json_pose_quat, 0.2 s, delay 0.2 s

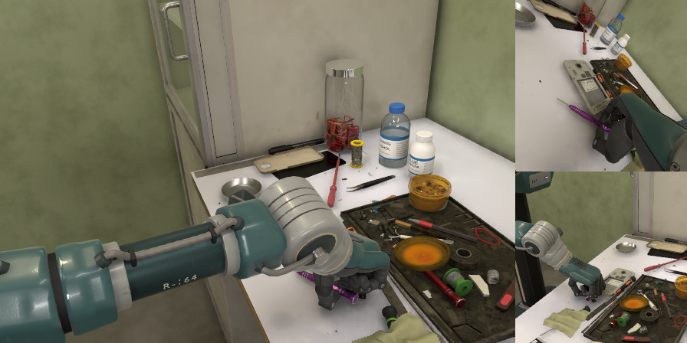R 619 -371 -4, 1 1 -100, 89 46 1, 0, tips 17 34 107, 19 56 108, 6 43 74, -10 40 66, -21 39 60. Camera 398 -757 447, 26 83 -49, 94 -33 -8
{"arm": {"position": [0.619, -0.371, -0.004], "rotation": [0.001, 0.517, 0.856, 0.005], "gripper": 0.000, "thumb": [0.017, 0.034, 0.107], "index": [0.019, 0.056, 0.108], "middle": [0.006, 0.043, 0.074], "ring": [-0.010, 0.040, 0.066], "little": [-0.021, 0.039, 0.060]}}

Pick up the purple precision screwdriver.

{"arm": {"position": [0.618, -0.372, -0.005], "rotation": [0.000, 0.517, 0.856, 0.003], "thumb": [0.018, 0.038, 0.104], "index": [0.020, 0.052, 0.105], "middle": [0.006, 0.043, 0.071], "ring": [-0.010, 0.040, 0.063], "little": [-0.021, 0.039, 0.057]}}
